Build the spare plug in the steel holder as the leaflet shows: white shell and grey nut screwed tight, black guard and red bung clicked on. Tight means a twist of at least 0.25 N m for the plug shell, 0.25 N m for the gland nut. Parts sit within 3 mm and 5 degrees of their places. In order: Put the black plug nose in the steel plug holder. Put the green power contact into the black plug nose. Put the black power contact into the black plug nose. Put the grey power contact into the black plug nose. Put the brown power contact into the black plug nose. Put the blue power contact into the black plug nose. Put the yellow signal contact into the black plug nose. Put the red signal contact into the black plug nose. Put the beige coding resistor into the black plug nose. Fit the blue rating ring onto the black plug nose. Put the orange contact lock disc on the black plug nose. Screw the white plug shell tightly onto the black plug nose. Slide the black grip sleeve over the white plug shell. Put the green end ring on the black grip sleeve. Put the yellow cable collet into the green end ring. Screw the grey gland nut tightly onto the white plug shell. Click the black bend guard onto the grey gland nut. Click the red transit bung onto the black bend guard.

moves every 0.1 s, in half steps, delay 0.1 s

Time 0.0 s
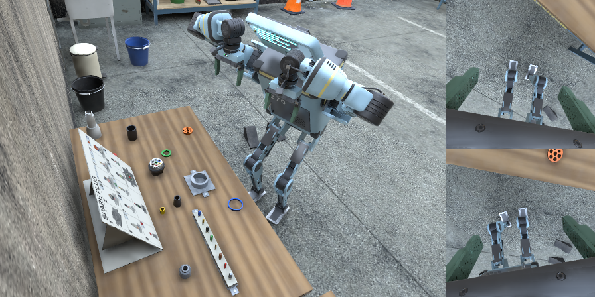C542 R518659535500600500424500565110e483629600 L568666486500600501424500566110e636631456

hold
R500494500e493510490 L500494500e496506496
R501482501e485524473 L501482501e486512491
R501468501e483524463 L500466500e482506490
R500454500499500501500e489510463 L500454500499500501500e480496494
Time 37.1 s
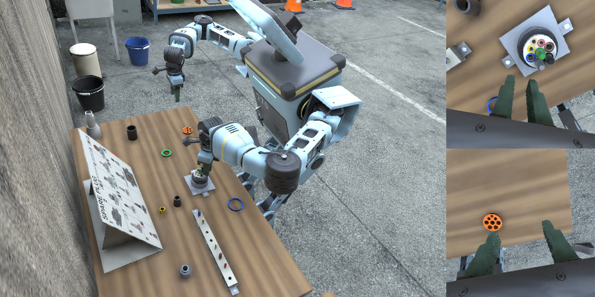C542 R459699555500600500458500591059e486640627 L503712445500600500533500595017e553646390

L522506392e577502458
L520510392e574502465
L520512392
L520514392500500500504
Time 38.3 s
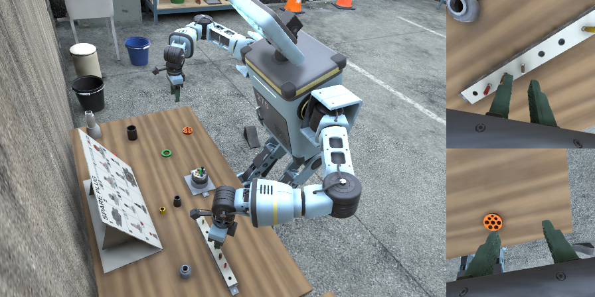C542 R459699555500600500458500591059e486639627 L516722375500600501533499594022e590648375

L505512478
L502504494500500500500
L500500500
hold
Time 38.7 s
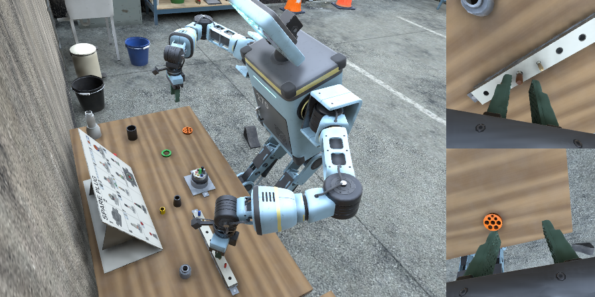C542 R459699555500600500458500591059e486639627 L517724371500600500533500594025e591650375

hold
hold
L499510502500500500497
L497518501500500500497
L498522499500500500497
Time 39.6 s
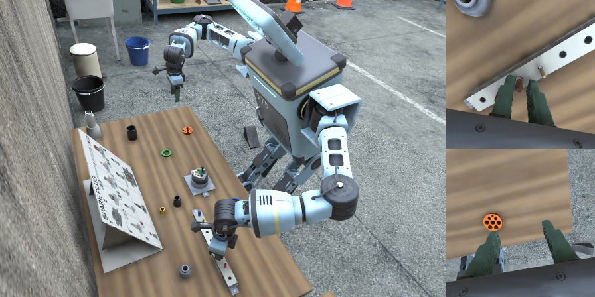C542 R459699555500600500458500591059e486639627 L517729371500600500533500594015e590651375

L499500502500500500497
hold
L500498500500500500497
hold
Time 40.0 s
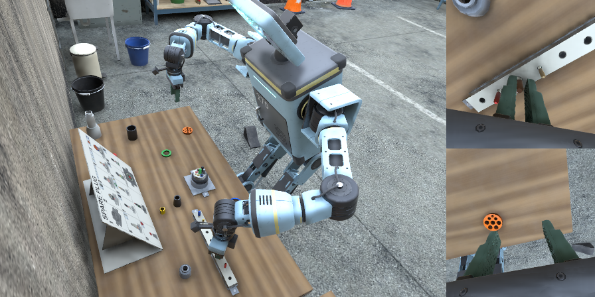C542 R459699555500600500458500591059e486639627 L517729371500600500533500594010e590651375

L500500500500500500497
hold
hold
hold
L500474500
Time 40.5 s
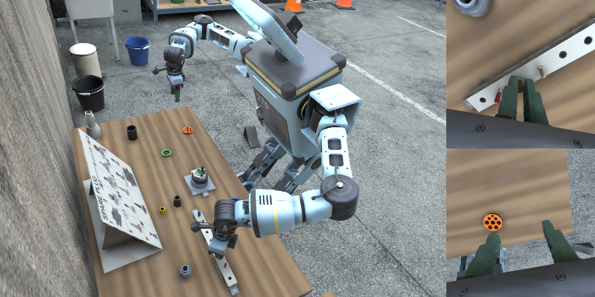C542 R459699555500600500458500591059e486639627 L517729371500600500533500594009e590651375

L501450507e510478497
L506446533e514474497
L509454564
L504462586
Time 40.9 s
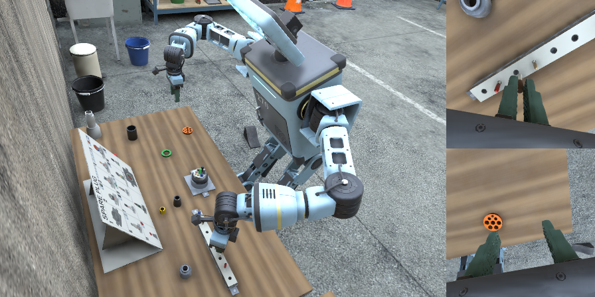C542 R459699555500600500458500591059e486640627 L517721374500600500533500594009e592648375

L497470598
L489478603
L480480602e457488506
L475480600500500500500
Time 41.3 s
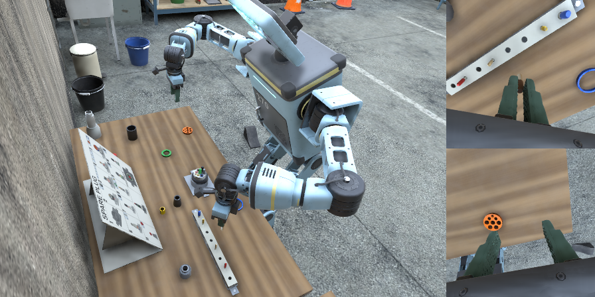C542 R459699555500600500458500591059e486640627 L517714395500600500533500594009e590646375

L469482599
L464484600
L460486598e420490526
L457486597e418488532
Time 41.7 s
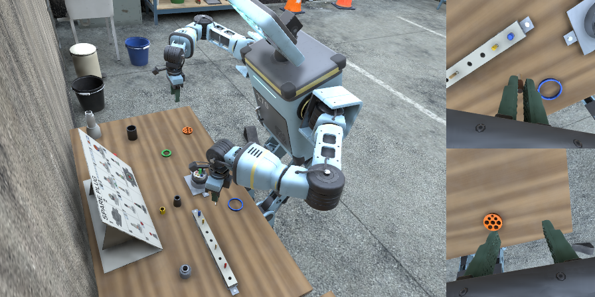C542 R459699555500600500458500591059e486640627 L510710417500600500533500594009e576644378

L457486595e414492541
L457490595e417494546
L457492597e419496551
L459494598e424498554
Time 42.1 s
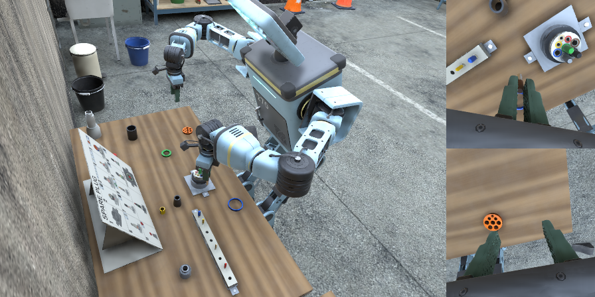C542 R459699555500600500458500591059e486640627 L501707438500600500533500594009e558642387

L465496592e433500555
L476502570e450502544
L486506546
L494506521
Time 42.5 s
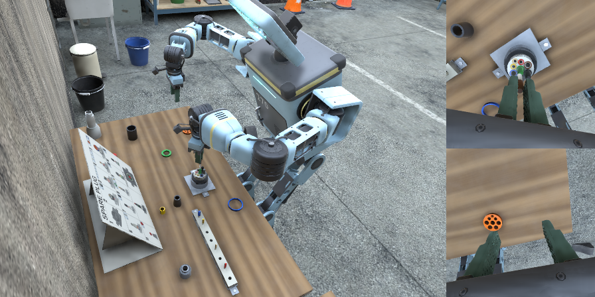C542 R458699555500600500458500591059e486640627 L493706457500600500533500594009e543642399

hold
R500500500
hold
L500502500
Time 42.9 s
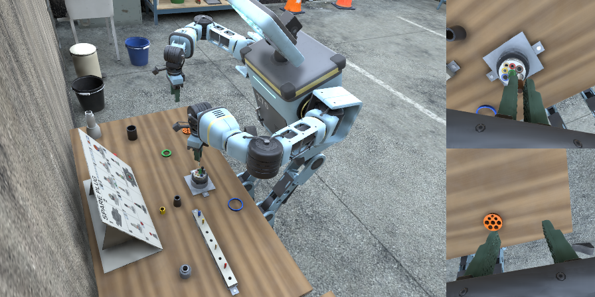C542 R459699555500600500458500591059e486640627 L493707460500600500533500594009e541643401

L502514501
L503528499
L503532499
L500530500
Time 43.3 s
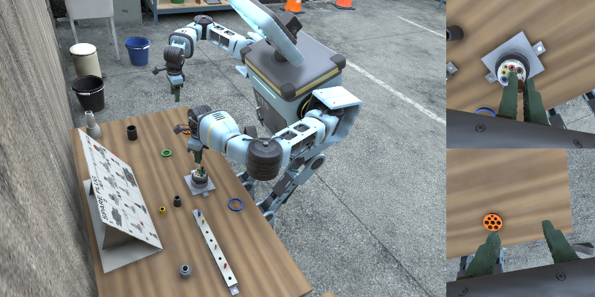C542 R459699555500600500458500591059e486640627 L493711460500600500533500594009e541644400

L500528500
L500528500
L500528500
L500524500
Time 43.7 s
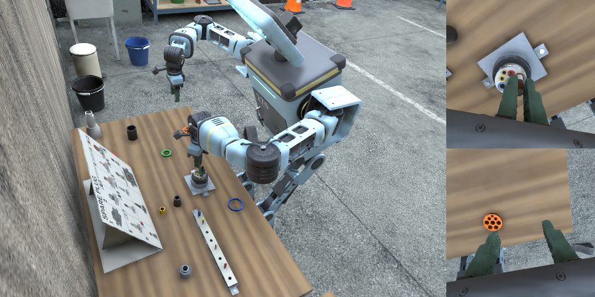C542 R459699555500600500458500591059e486640627 L493717460500600500533500594009e541648401

L502514501
hold
hold
L500500500500500500505
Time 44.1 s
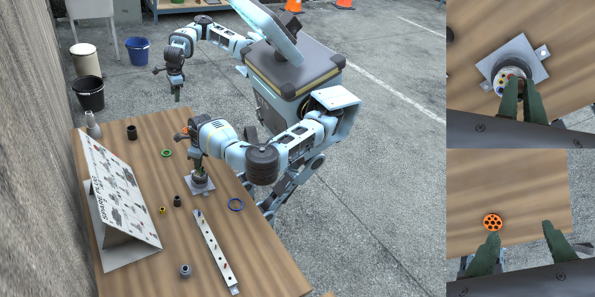C542 R459699555500600500458500591059e486640627 L493720460500600500533500594009e541650401

hold
hold
L500500500
hold
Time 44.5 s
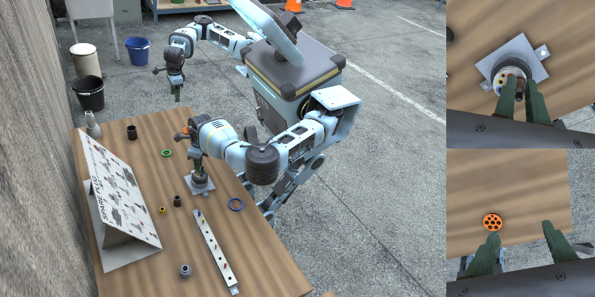C542 R459699555500600500458500591059e486640627 L493720460500600500533500594014e541650401

hold
hold
hold
L500480500
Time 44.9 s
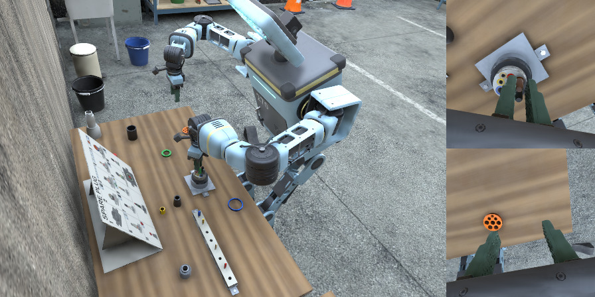C542 R459699555500600500458500591059e486640627 L493720460500600500533500594014e541650401

L500462496500496500500e504474495
L502462473500472500500e518472481
L507474445500446500504e535482467
L508490421502430501500e548496457
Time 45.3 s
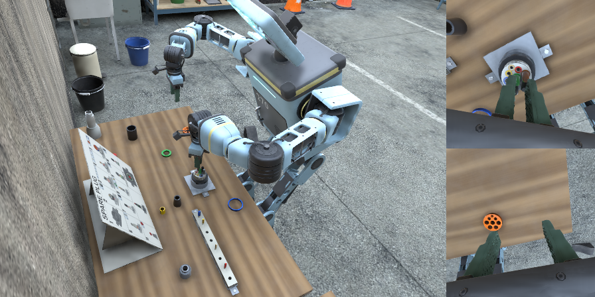C542 R459699555500600499458500591059e486640627 L493713456500600500519500598014e542646399

L509504409502422501506e552502456
L510516407501420498500e553508459
L509518409500420500508e551508464
L509522409500420500500e549510468
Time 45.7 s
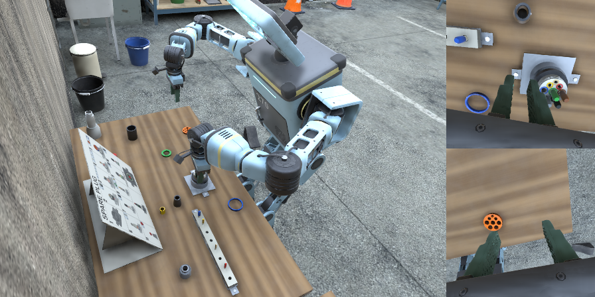C542 R459699555500600500458500591059e486640627 L495714436500600500462500592022e553646390

L509526409500420500500e548512472
L508530411500422500500e541514478
L507530419500426500500e538514481
L506528442500444500500e524514488
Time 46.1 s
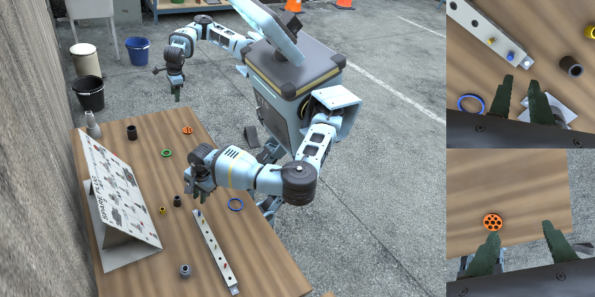C542 R459699555500600500458500591059e486640627 L497720416500600500416500554022e564649384

L503524465500464500503e513510494
L500512483499482502500
hold
hold
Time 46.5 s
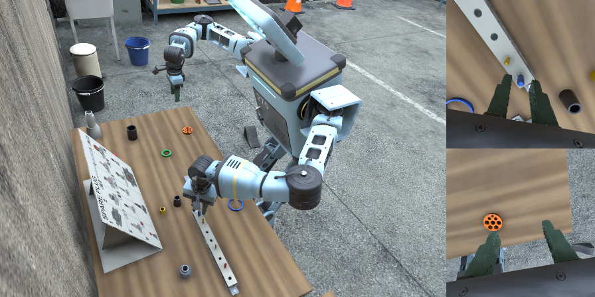C542 R459699555500600500458500591059e486640627 L498724410500600500405500533025e567651382

hold
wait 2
L497510501500500500497
L497518501500500500497
L497520501500500500497
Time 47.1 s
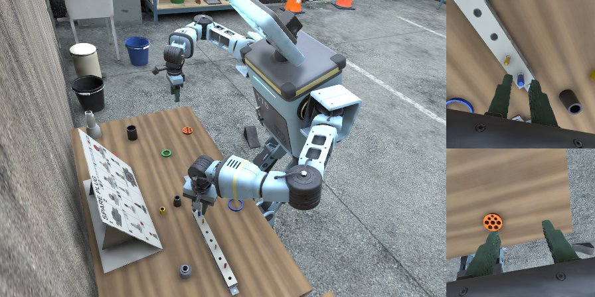C542 R459699555500600500458500591059e486640627 L498725410500600500406500533022e567651382

L498516499
L500510500500500500496
L500504500
hold
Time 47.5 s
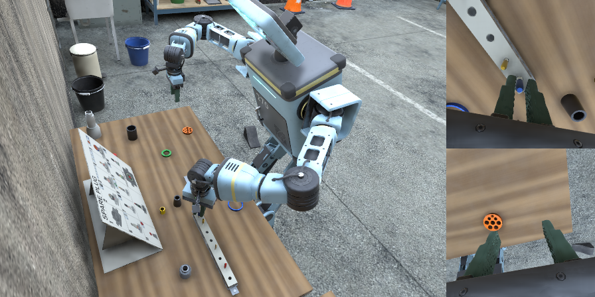C542 R459699555500600500458500591059e486640627 L497728410500600500406500533015e567653382

L500500500500500500497
L500500500500500500497
L500500500500500500497
hold
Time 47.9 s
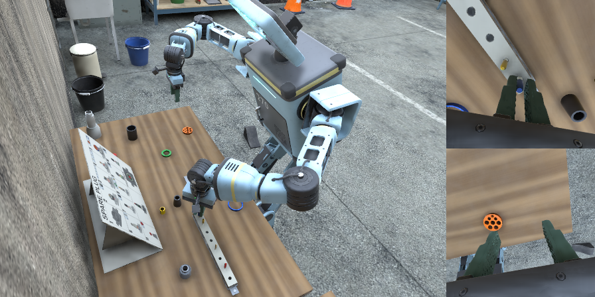C542 R459699555500600500458500591059e486640627 L497729410500600500406500533012e566653382

L500500500500500500497
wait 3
L500476500
L500450504
L500438526
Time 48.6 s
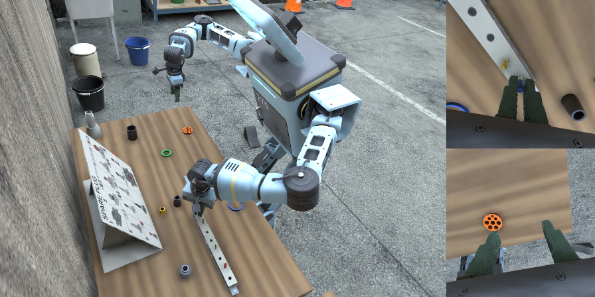C542 R459699555500600500458500591059e486640627 L497727410500600500406500533009e567652382

L499440549
L499446571e471472514
L500456586e462474519
L499464594e459480522
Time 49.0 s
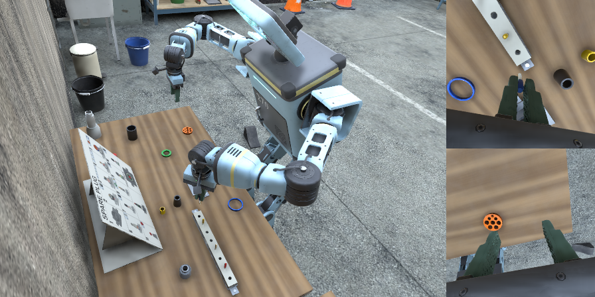C542 R459699555500600500458500591059e486640627 L497714420500600500406500533009e564647383

L500470595
L499476594
L498484590
L498494568
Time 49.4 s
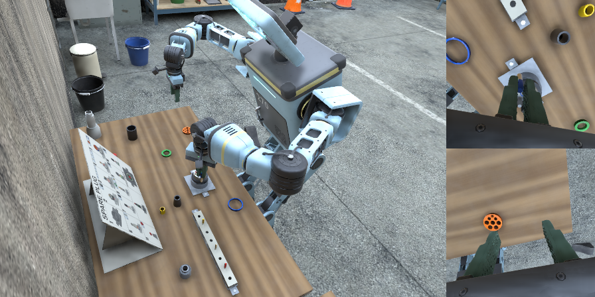C542 R459699555500600500458500591059e486640627 L497707440500600500406500533009e554643389

L500504543
L501506518
L500502504
hold
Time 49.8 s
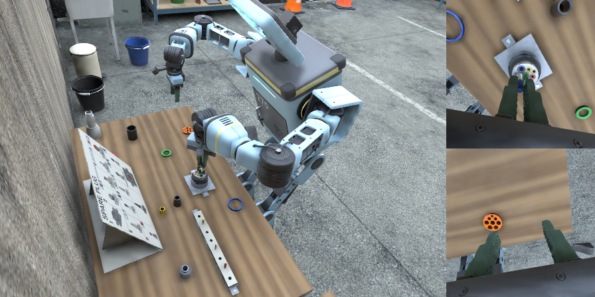C542 R459699555500600500458500591059e486640627 L497707451500600500406500533009e548644394

hold
L498516499
L496530500e497508503
L496534500
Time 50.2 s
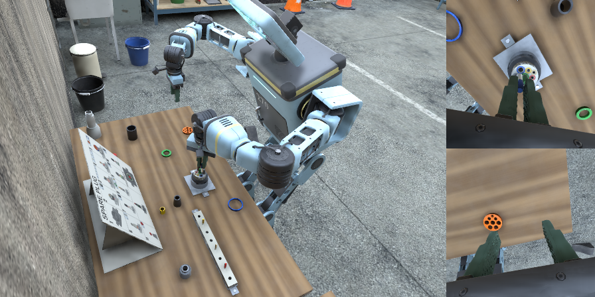C542 R459699555500600500458500591059e486640627 L497709451500600500406500533009e548644394

L497528501
L500528500
L500526500
L500526500
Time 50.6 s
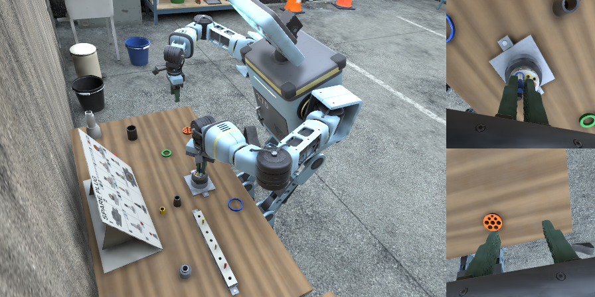C542 R459699555500600500458500591059e486640627 L496715451500600500406500533009e547647394

L500526500
L500516500
L500504500
hold
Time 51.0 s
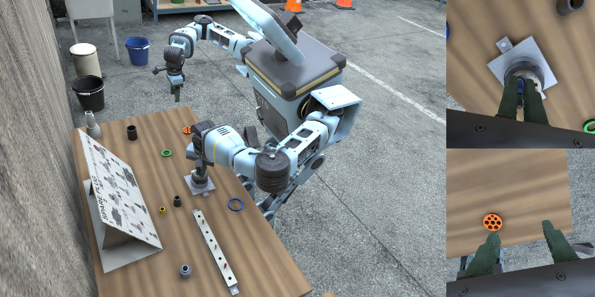C542 R459699555500600500458500591059e486639627 L496720451500600500406500533009e547650395

hold
L500500500500500500505
hold
hold
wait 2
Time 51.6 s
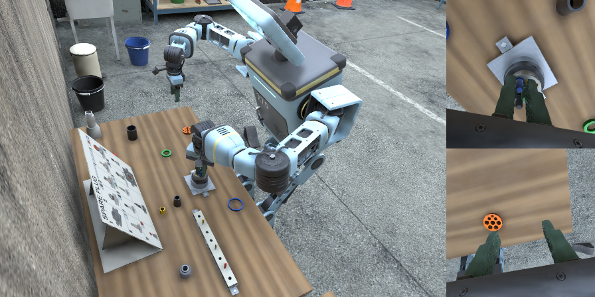C542 R459699555500600500458500591059e486639627 L496720451500600500406500533014e547650395

hold
hold
hold
L500482500
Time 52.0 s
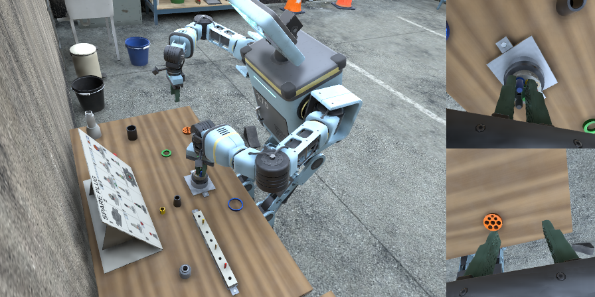C542 R459699555500600500458500591059e486639627 L496720451500600500406500533014e547650395

L500464496500502500500
L502462475500514500500
L504472452500526500503
L507486434500532500500e537486472
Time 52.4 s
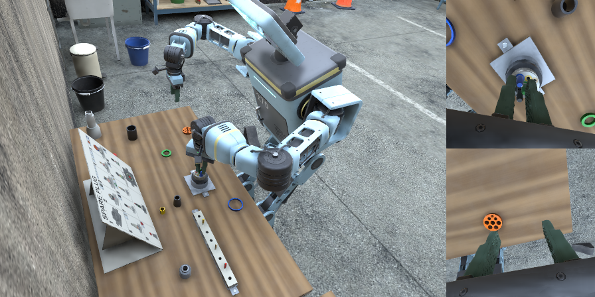C542 R458699555500600499458500591059e486639627 L496714449500600500407500537014e549647393

L506502427498536499500e542492470
L507510425498536499500e541502473
L507514425500534500500e540504475
L507518425500534500500
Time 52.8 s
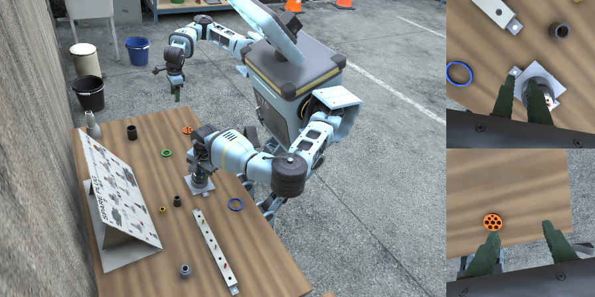C542 R459699555500600500458500591059e486640627 L498713434500600500420500560017e558646387

L506518427500536500503
L506520427498536499500
L507524429498536499500
L506526431500534500500
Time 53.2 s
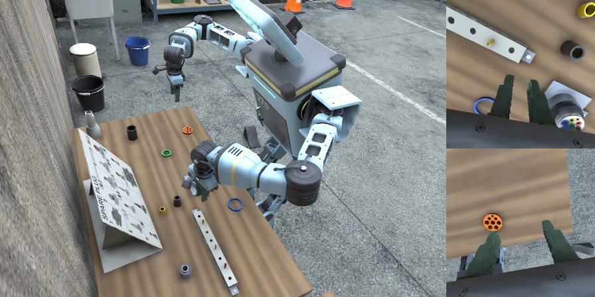C542 R459699555500600499458500591059e486640627 L499717417500600500438500579020e566647382

L505526435500532500500
L503524454500526500500
L502520473500518500500
L500512489
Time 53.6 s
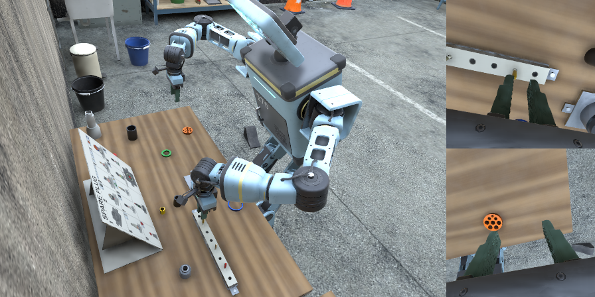C542 R459699555500600500458500591059e486640627 L500723404500600500458500591020e572650380

Le497494501
L500500500
hold
L500502500500500500496
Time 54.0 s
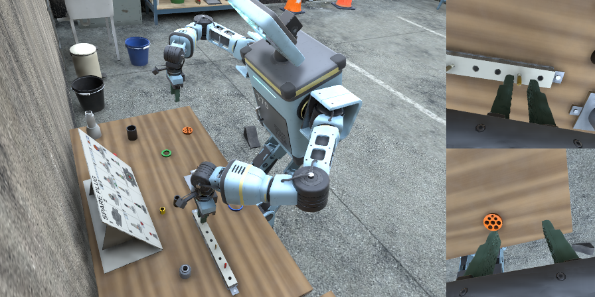C542 R459699555500600500458500591059e486640627 L500724402500600500462500592020e572650380

L502508501
L502516501500500500497
L500520500
L500518500
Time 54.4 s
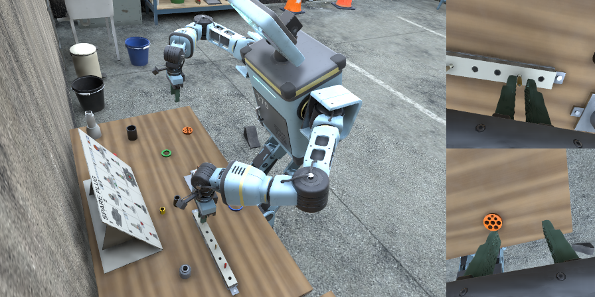C542 R459699555500600500458500591059e486640627 L501726402500600500462500592013e572651380

L500512500
L500504500
hold
L500500500500500500497
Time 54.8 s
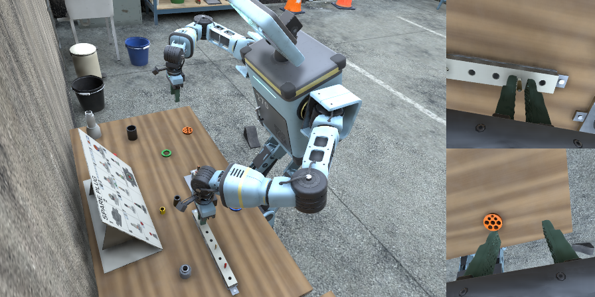C542 R459699555500600500458500591059e486640627 L500729403500600500462500592013e571652380

L500500500500500500497
L500500500500500500497
L500500500500500500497
hold
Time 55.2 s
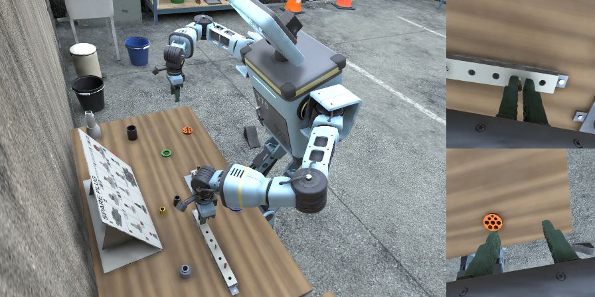C542 R459699555500600500458500591059e486640627 L500729403500600500462500592007e571652380

L500500500500500500497
hold
hold
L500500500500500500506
hold
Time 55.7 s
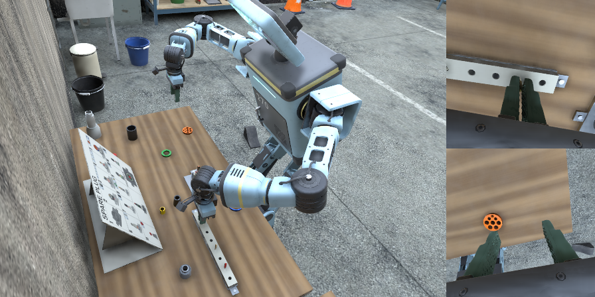C542 R459699555500600500458500591059e486640627 L500729403500600500462500592005e571652380

hold
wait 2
L500474500
L500450504
L497440525
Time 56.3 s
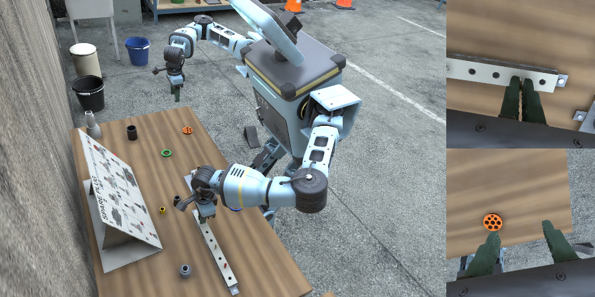C542 R458699555500600500458500591059e486640627 L501727403500600500462500592006e572651380

L493446549
L486454572e467476513
L483462584e458476518
L485468591
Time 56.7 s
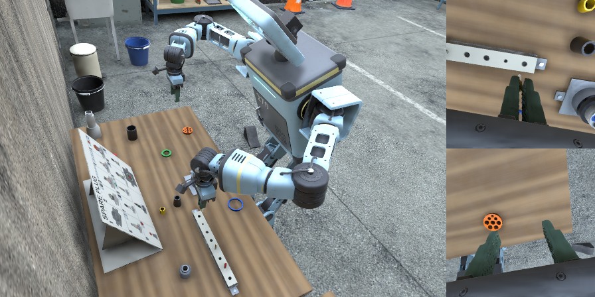C542 R459699555500600500458500591059e486640627 L499715412499600500462500592006e568646381

L485470591
L484476593
L484480593
L484486593e442488541
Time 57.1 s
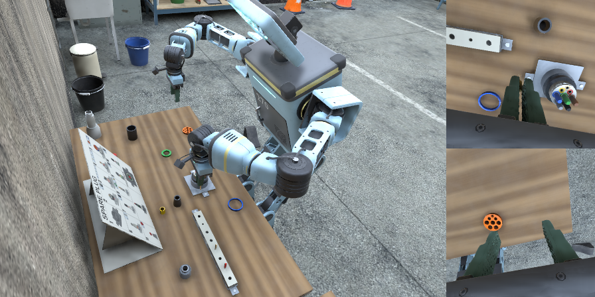C542 R459699555500600500458500591059e486640627 L496709429500600500462500592006e557644387

L485490585
L488498562
L493506538
L497506518
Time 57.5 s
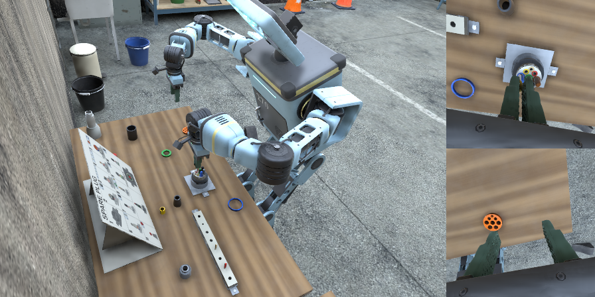C542 R459699555500600500458500591059e486640627 L492706450500600500462500592006e546642395

hold
hold
hold
L501514498
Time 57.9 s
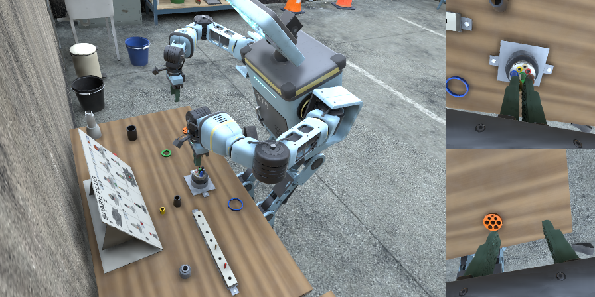C542 R459699555500600500458500591059e486640627 L492707452500600500462500592006e545643397

L501530498
L502534501
L501530503
L500528500
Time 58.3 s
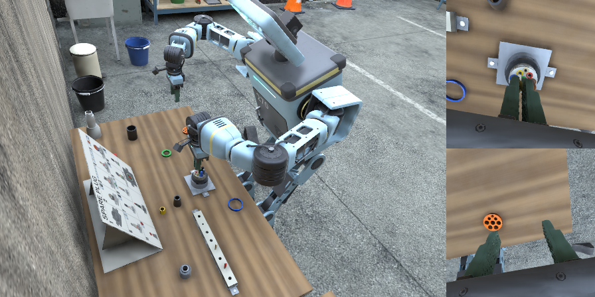C542 R459699555500600500458500591059e486640627 L492713452500600500462500592006e545645397

L500528500
L500526500
L500524500e497504503
L500516500e497500503
